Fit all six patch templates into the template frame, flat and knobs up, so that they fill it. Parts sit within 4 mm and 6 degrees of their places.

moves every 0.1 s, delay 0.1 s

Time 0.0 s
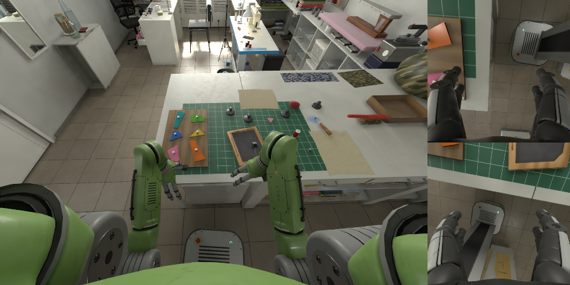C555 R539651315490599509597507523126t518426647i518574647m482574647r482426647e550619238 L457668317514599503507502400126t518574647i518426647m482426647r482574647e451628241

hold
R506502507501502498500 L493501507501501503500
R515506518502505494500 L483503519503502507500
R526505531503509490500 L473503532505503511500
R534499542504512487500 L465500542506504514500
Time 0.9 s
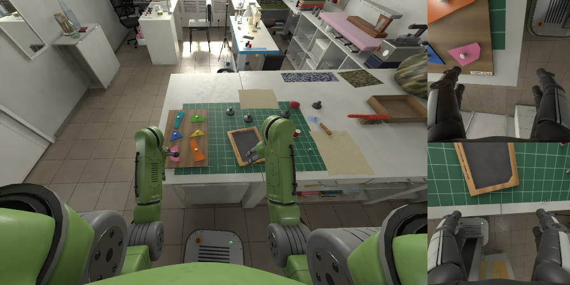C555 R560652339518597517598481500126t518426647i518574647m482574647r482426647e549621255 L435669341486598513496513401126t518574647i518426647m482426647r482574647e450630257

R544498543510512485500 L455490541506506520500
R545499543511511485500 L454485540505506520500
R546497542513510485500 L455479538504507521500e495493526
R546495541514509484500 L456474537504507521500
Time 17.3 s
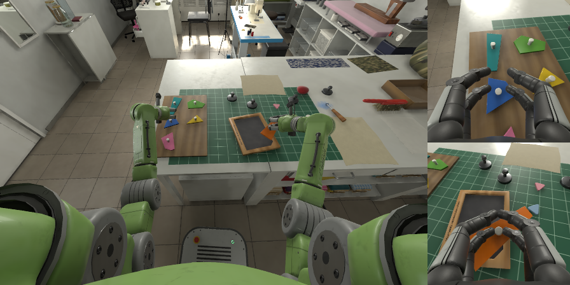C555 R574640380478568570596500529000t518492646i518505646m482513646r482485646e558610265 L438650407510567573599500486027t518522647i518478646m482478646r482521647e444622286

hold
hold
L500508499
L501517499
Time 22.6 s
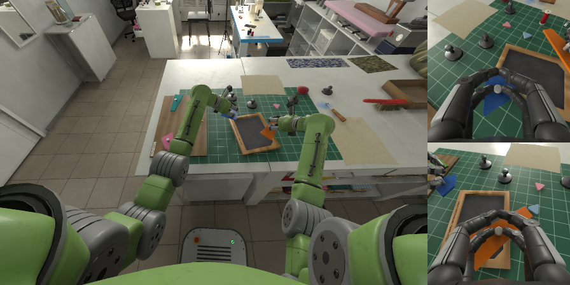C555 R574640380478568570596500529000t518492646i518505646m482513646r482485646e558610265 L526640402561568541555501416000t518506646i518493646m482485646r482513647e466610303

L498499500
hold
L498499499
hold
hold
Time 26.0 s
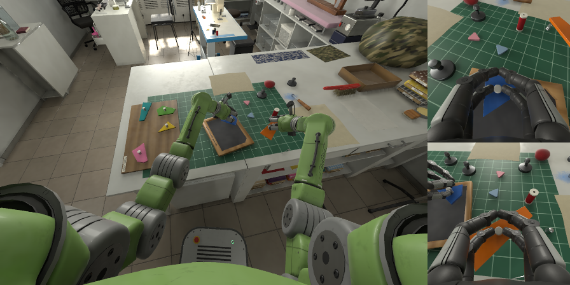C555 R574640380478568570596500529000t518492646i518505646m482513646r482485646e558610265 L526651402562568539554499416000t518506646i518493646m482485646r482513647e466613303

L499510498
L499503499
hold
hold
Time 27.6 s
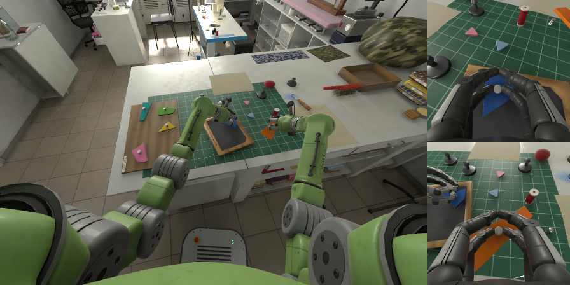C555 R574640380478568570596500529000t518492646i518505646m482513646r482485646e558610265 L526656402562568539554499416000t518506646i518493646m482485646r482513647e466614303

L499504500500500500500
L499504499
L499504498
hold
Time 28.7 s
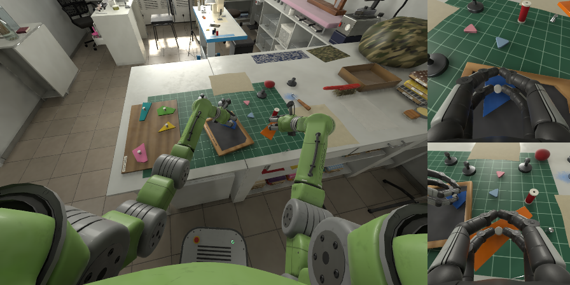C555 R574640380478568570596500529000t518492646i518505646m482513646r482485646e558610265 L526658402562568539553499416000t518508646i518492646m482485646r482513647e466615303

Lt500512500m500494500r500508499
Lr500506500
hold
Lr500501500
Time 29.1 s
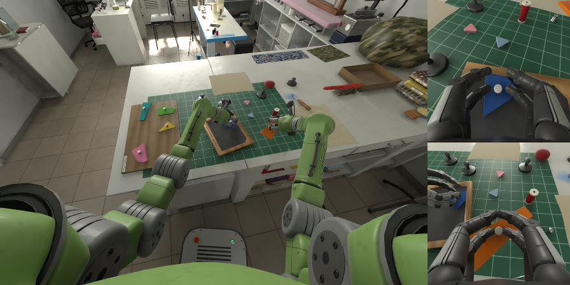C555 R574640380478568570596500529000t518492646i518505646m482513646r482485646e558610265 L526658402562568539553499416026t518521646i518479647m482479646r482521647e466615303

L500496499
L499484499
L497471499500499500500
L490462500500497500500
R497499499 L482462501500494500500
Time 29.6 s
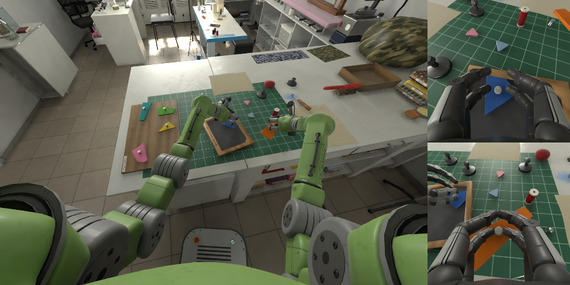C555 R574640380478568570596500529000t518492646i518505646m482513646r482485646e558610265 L526652402562568539554499416027t518521646i518479647m482478646r482521646e466613303

R485499504500502500500e496506502 L468471503500488500500
R471499511500505500500 L456482505500484500500
R457499517500507500500 L449492506499482500500
R449497520500508500500 L448496506500481500500
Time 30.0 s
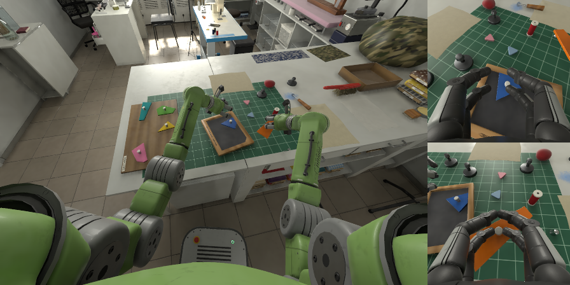C555 R568639383480568571597501526000t518492646i518505646m482513646r482485646e556610266 L513640404555568549566499425027t518521646i518479647m482478646r482521646e462612300

R445499521500509500500 L448500506500481500500
R445499521500510500500 L448500505500481500500
R446499520501509500500 L449500505500481501500
R446498520501509500500 L449499506500481501500
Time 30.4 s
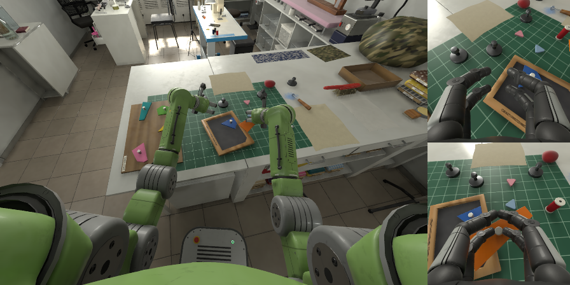C555 R547639392490568572599500514000t518492646i518505646m482513646r482485646e550609270 L492639407541568561584499446027t518521646i518479647m482478646r482521646e457614294

R446498521500509500500 L449499506500481501500
R446499521500509500500 L449499506500480501500
R447503521500509500500 L449500505500480501500
R450508519500508500500 L449499505501481500500
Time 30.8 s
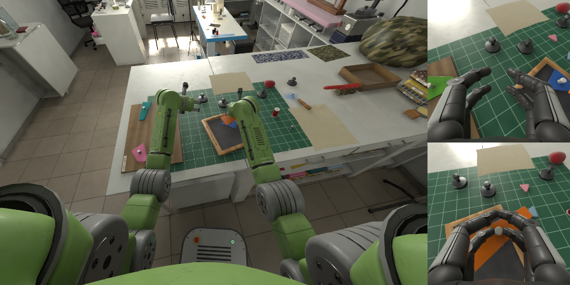C555 R525639401499568573600500501000t518492646i518505646m482513646r482485646e541607281 L470639411522568570596499471027t518521646i518479647m482478646r482521646e453615292

R463518513500506500500 L449499505501481500500
R478527507501504500500 L450499505500481501500
R491531502 L451498505500481501500
R499529500 L450498505500480501500
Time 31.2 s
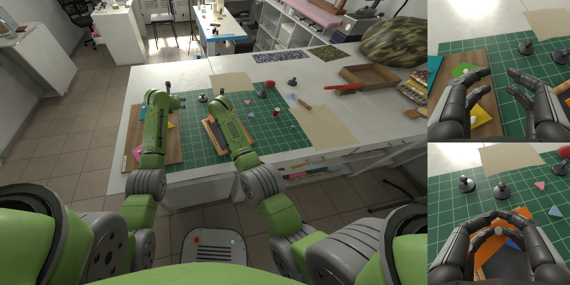C555 R509646408507568573600500491000t518492646i518505646m482513646r482485646e533606289 L448639413502568573600499498027t518521646i518479647m482478646r482521646e450615292

R502518499500500501500 L450499505500480501500
L450499505500481501500
R501500499 L450499506500481501500
L450499506500481501500
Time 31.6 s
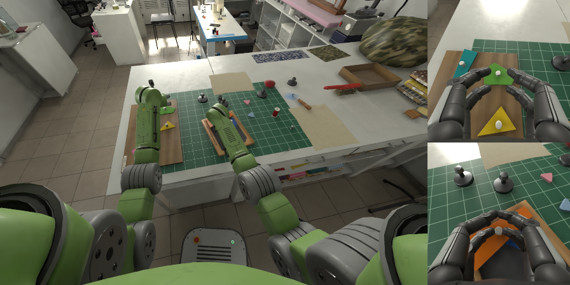C555 R508654408506568573600501491000t518492646i518505646m482513646r482485646e532609290 L426639416482568571597500525027t518521646i518479647m482478646r482521646e446612296

L450499505500481501500
L452499505501481501500
L459498504501484501500
L470498503500488501500
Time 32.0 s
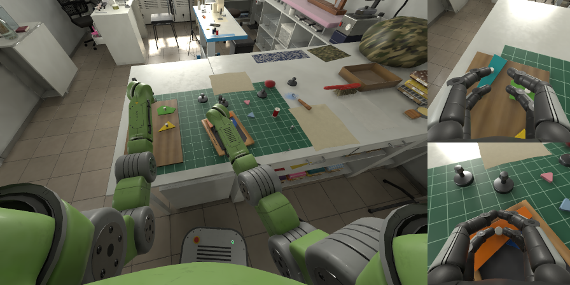C555 R508654408506568573600501491000t518492646i518505646m482513646r482485646e532609290 L404639419463568563586500551027t518521646i518479647m482478646r482521646e441608304

L484498500500493500500
hold
hold
L502498499
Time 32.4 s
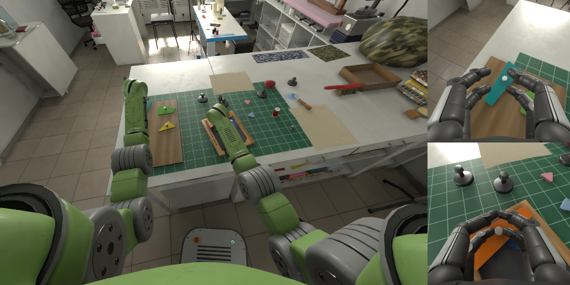C555 R508654408506568573600501491000t518492646i518505646m482513646r482485646e532609290 L395639419456568559580500560027t518521646i518479647m482478646r482521646e439606307

hold
hold
R501499499 L502499500
R502499499
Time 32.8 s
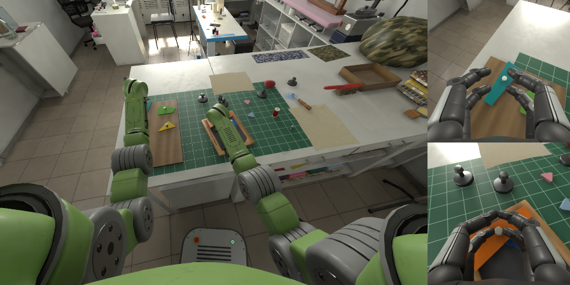C555 R508654408506568573600501491000t518492646i518505646m482513646r482485646e532609290 L395639419456568559580500560027t518521646i518479647m482478646r482521646e439606307

L502499499
hold
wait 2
R501500498
R501501498501500500500
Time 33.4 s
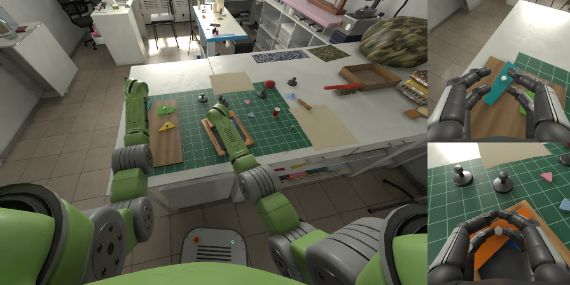C555 R509654408506568573600501491000t518492646i518505646m482513646r482485646e532609290 L395639420456568559580500560027t518521646i518479647m482478646r482521646e439606307

R501503498
R501505498
R501505498
R501504498
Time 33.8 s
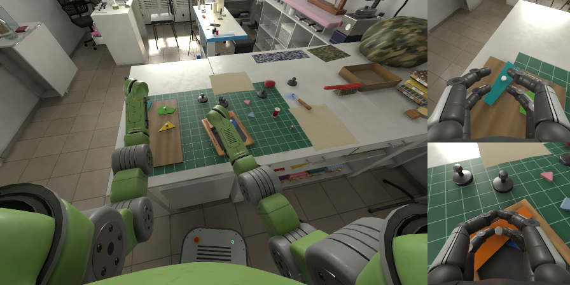C555 R509656408506568573600501491000t518492646i518505646m482513646r482485646e532610289 L395639420456568559580500560027t518521646i518479647m482478646r482521646e439606307

R501502499
hold
hold
hold
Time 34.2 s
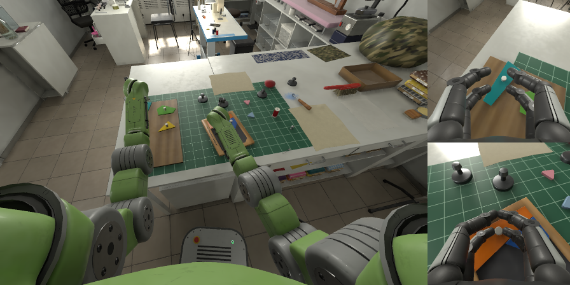C555 R509657408506568573600501491000t518492646i518505646m482513646r482485646e532610289 L395639420456568559580500560027t518521646i518479647m482478646r482521646e439606307

Rt500501500i500498499m500497499r500504499
Rt500495500i500505500m500501500r500499499
Rt500489500i500513500m500506500r500495500
Rt500487500i500515500m500508500r500493500
Ri500512501
Rm500504501
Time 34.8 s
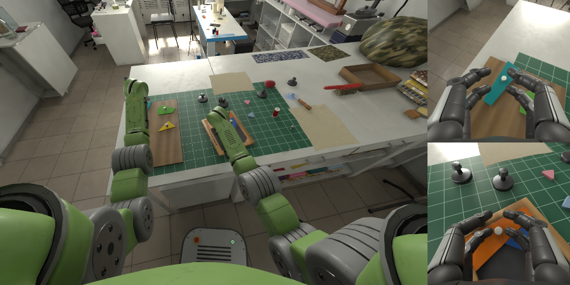C555 R509657408506568573600501491021t518480646i518517646m482519646r482480646e532610289 L395639420456568559580500560027t518521646i518479647m482478646r482521646e439606307

hold
hold
R501492498 L498502503500498500500
R502478498 L493509510500494501500
R506466498500499500500 L492517512500492501500
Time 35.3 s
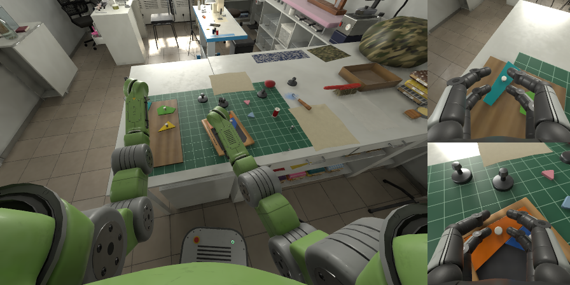C555 R509656408506568573600501491027t518478646i518521647m482522647r482478646e532610289 L395639420455568558579500561027t518521646i518479647m482478646r482521646e439605308

R513462497500497500500 L495523507
R525466493500493500500 L499520502
R540476488499488500500 L500509498
R550486485499486500500
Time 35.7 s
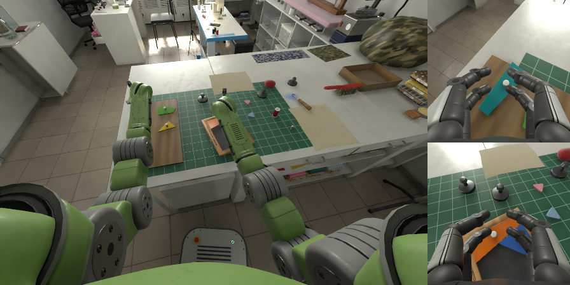C555 R514642406503567574600500496027t518478646i518521647m482522647r482478646e536606286 L392648424451568555575501566027t518521646i518479647m482478646r482521646e439604313

R555494485499485500500e528506484
R555499485499484500500 L502499499
R555501486500483500500
R555500486500484500500
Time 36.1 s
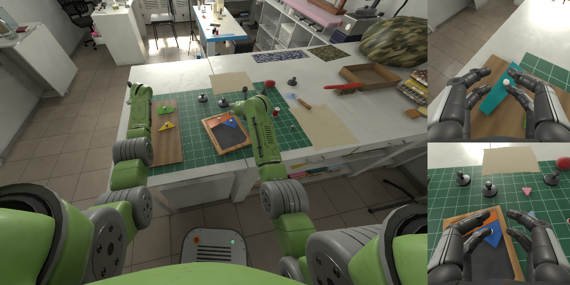C555 R534638401487568572599500517027t518478646i518522647m482522647r482478646e547608279 L392648424451568555575501566027t518521646i518479647m482478646r482521646e438604314

R555500485499484500500
R554500485499484500500
R554500485500484500500
R555500485500484500500
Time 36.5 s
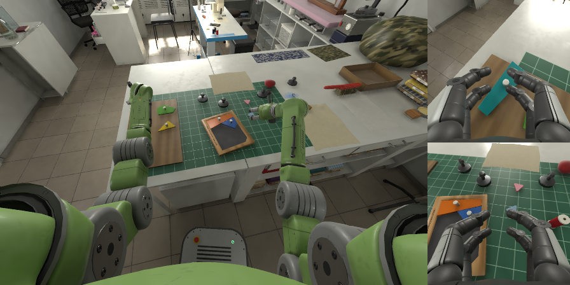C555 R556638394471568567592500540027t518478646i518522647m482522647r482478646e557607278 L392648424451568555575501566027t518521646i518479647m482478646r482521646e438604313

R555499485499484499500 L500499499
R554499486499484499500
R553499486499485500500
R548499486499486500500
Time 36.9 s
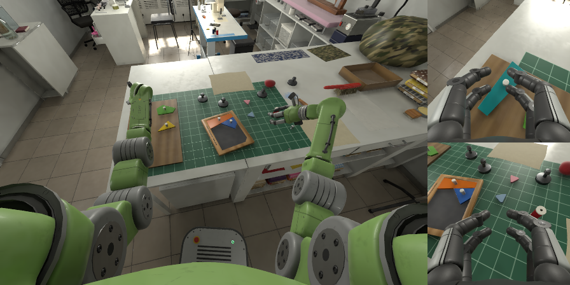C555 R579638388457569558580500560027t518478646i518522647m482522647r482478646e570603284 L392648424451568555575501566027t518521646i518479647m482478646r482521646e438604314

R540499487499488499500
R528499491500492499500
Re512502507
R502499498
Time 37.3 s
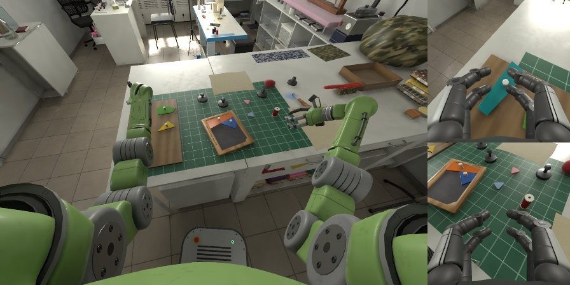C555 R595638383447569549568500573027t518478646i518522647m482522647r482478646e582597290 L392648424451568555575501566027t518521646i518479647m482478646r482521646e438604313

hold
hold
hold
R499500499
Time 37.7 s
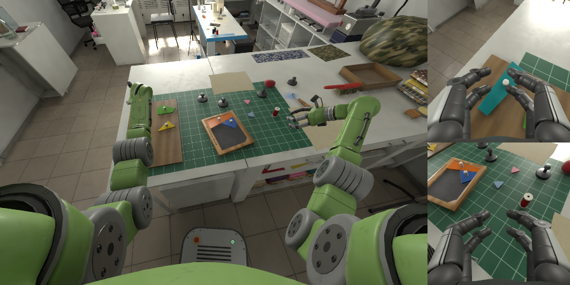C555 R596638383447569549568500573027t518478646i518522647m482522647r482478646e583598290 L392648424451568555575501566027t518521646i518479647m482478646r482521646e438604313

R498500499e500504503 L499499498e500498502
Re500503503 Le499496502
hold
hold
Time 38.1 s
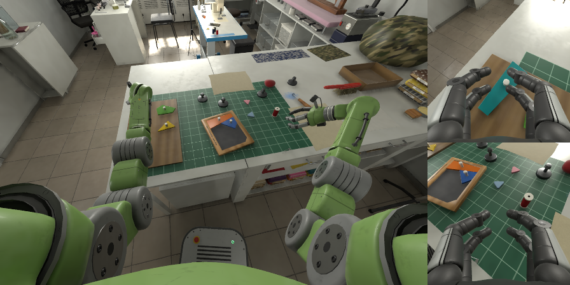C555 R596638383447569549568500573027t518478646i518522647m482522647r482478646e583599290 L392648424451568555575501566027t518521646i518479647m482478646r482521646e438604313

hold
L499485498500499500500
L495472497
L481472490501497500500
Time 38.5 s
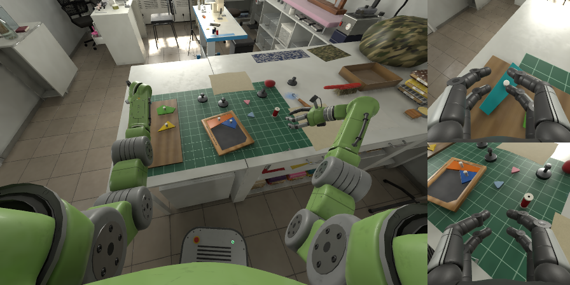C555 R596639383447569549568500573027t518478646i518522647m482522647r482478646e583599290 L391644424450568555574501567027t518521646i518479647m482478646r482521646e438603313

L466484482500494500500
L456493477500492499500
L453498476500492499500
L452500475500492500500
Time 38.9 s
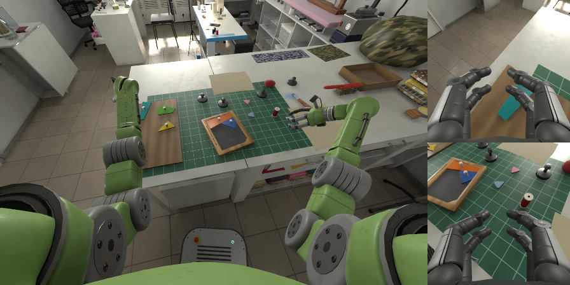C555 R596639383447569549568500573027t518478646i518522647m482522647r482478646e583599290 L377638417447568551569500573027t518521646i518479647m482478646r482521646e433601311

L452499475500491501500
L453499475500491500500
L454499475501492500500
L459499478501493500500
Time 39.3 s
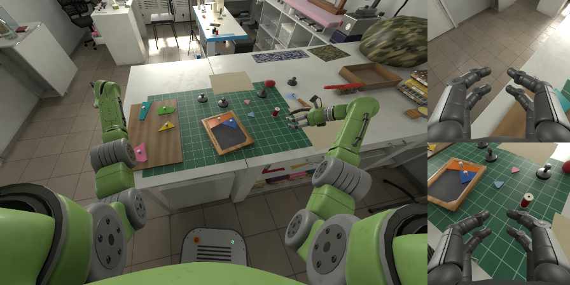C555 R596639383447569549568500573027t518478646i518522647m482522647r482478646e583599290 L357638407441568544559500581027t518521646i518479647m482478646r482521646e426601309

L467500482500494500500
L481499490
L493499495
hold
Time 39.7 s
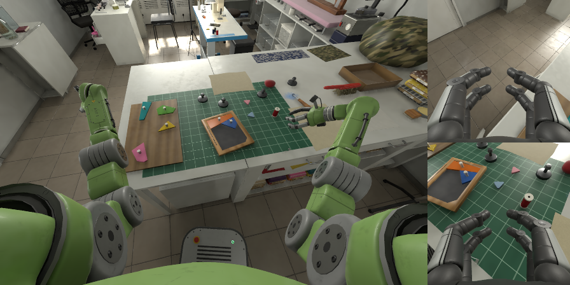C555 R596638383447569549568500573027t518478646i518522647m482522647r482478646e583599290 L345639401438568540554499584027t518521646i518479647m482478646r482521646e420600307

hold
hold
hold
B499501496
B494506484
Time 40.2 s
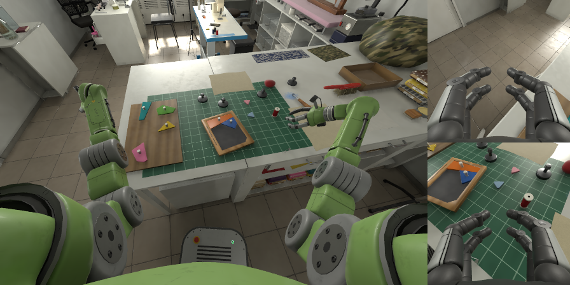C555 R596638383447569549568500573027t518478646i518522647m482522647r482478646e583599290 L345639401438568540554500584027t518521646i518479647m482478646r482521646e420600307

B488514466
B483521450
B480526440
B478528434
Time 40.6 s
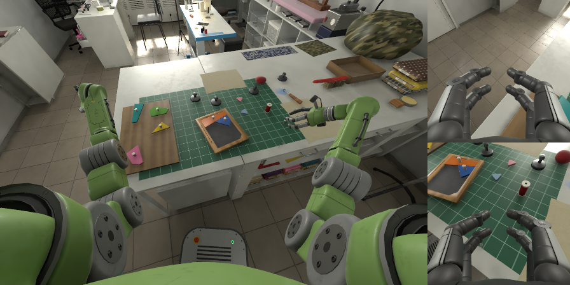C555 R595639383447569549568500573027t518478646i518522647m482522647r482478646e582599289 L345638400438568540554500584027t518521646i518479647m482478646r482521646e419601306

B478529432
B479527436
B482522446
B487516460
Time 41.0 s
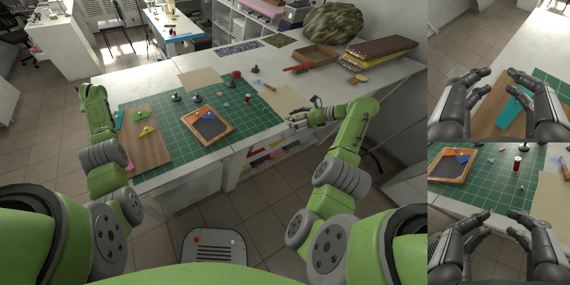C555 R596638384447569549568500573027t518478646i518522647m482522647r482478646e583599291 L345638401438568540554499584027t518521646i518479647m482478646r482521646e420600308

B493509477
hold
hold
hold
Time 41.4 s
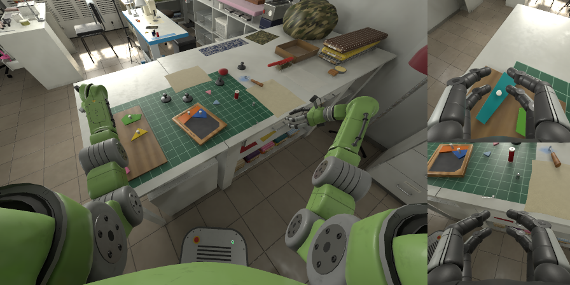C555 R596638384448569549568500573027t518478646i518522647m482522647r482478646e584599291 L345639401438568540554499584027t518521646i518479647m482478646r482521646e421600308

hold
hold
hold
hold
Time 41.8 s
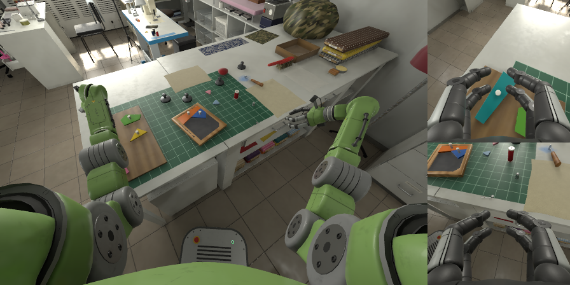C555 R596639383447569549568500573027t518478646i518522647m482522647r482478646e583599290 L345639401438568540554500584027t518521646i518479647m482478646r482521646e420601307

hold
hold
hold
L501513499
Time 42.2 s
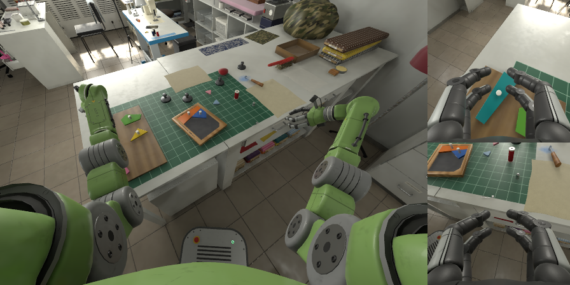C555 R596639383447569549568500573027t518478646i518522647m482522647r482478646e583599290 L345639401438568540554500584027t518521646i518479647m482478646r482521646e420600307

L500527500
L500533500
L500529501
L501527500500501501500
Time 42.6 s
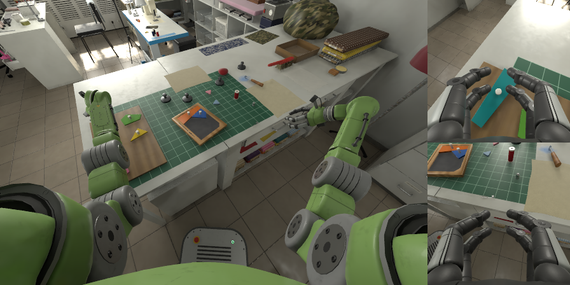C555 R596638383447569549568500573027t518478646i518522647m482522647r482478646e583599290 L345647401438568540554500584027t518521646i518479647m482478646r482521646e420603308

L501522499
L501513498
hold
hold
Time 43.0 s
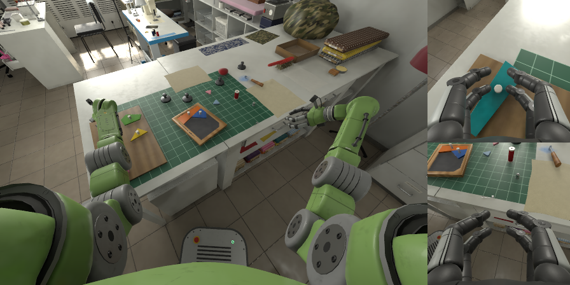C555 R596639383447569549568500573027t518478646i518522647m482522647r482478646e583599290 L345657401438567540554500584027t518521646i518479647m482478646r482521646e420606308

Lt500498500i500504499m500502500r500498500
Lt500496500i500506499m500504500r500495500
Lt500496500i500505500m500504500
Lt500496500i500504500m500504500r500495500
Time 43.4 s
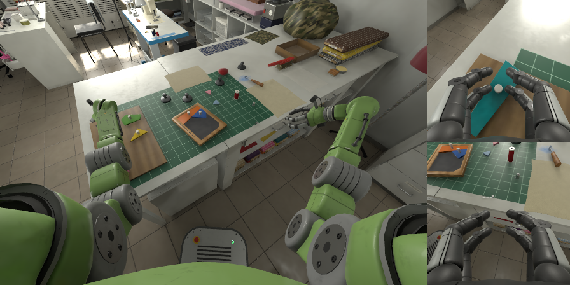C555 R596638383447569549568500573027t518478646i518522647m482522647r482478646e583599290 L345657401438567540554500584020t518519646i518483646m482481646r482519646e420606308

Lt500496500i500504500m500504500r500495500
Lt500496500i500505500m500504500r500495500
Lt500496500i500505500m500504500r500495500
Lt500496500i500505500m500502500r500499500
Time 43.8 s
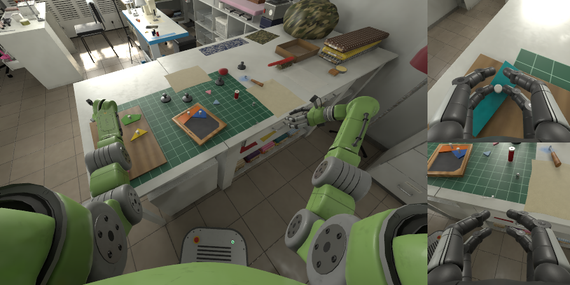C555 R596638383447569549568500573027t518478646i518522647m482522647r482478646e583599290 L345657401438567540554500584010t518514646i518488647m482485647r482514647e420606308

Lt500496500i500505500m500499500r500501500
Lt500496500i500505500m500500499
Lt500496500i500505500
Lt500496501
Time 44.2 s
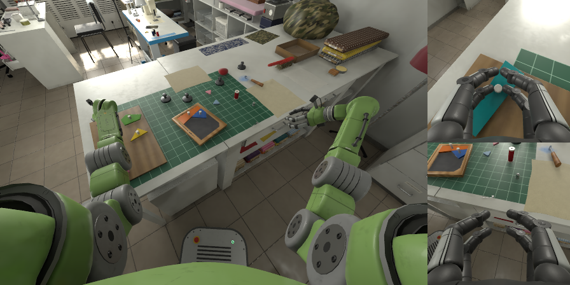C555 R596638383447569549568500573027t518478646i518522647m482522647r482478646e583599290 L345657401438567540554500584000t518509646i518493647m482484646r482515647e420606308

Lt500498500i500501499r500498499
Lt500497498i500506497m500505498r500493497
Lt500498498i500506497m500505499r500494498
Lt500497499i500507498m500506499r500494499
